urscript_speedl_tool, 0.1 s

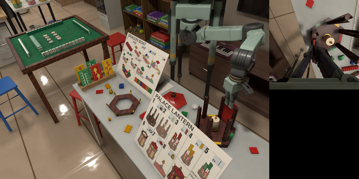R 368 717 680, 1 100 0, -93 1 -38, 3. Base. Camera 891, -7 65 76, 99 11 0

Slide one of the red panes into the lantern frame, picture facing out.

speedl(in_tool([0.002, 0.001, 0.035, 0.00, 0.00, 0.00]), a=5)
rq_move(255)
set_base([0.000, 0.000, 0.00])
